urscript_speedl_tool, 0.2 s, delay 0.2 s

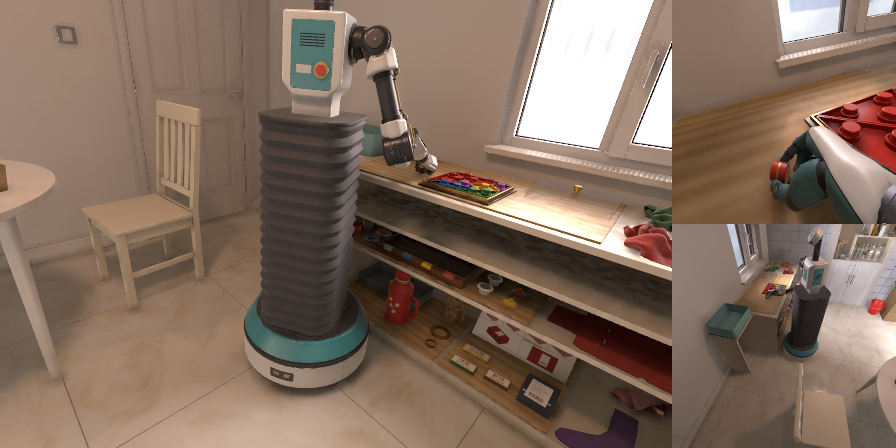R 429 385 1594, -10 71 70, 99 -2 16, 13, tips 15 28 124, 15 68 125, 6 44 72, -10 40 63, -21 40 57. Base. Camera 1215, 3 40 92, 100 -7 0

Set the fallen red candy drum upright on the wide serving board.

speedl(in_tool([0.045, 0.002, -0.043, 0.00, -0.69, -0.01]), a=5)
rq_move(255)
set_thumb([0.000, 0.000, 0.000])
set_index([0.000, 0.000, 0.000])
set_middle([0.000, 0.000, -0.010])
set_ring([0.000, 0.002, -0.013])
set_little([-0.002, 0.000, -0.006])
set_base([0.000, 0.000, 0.00])
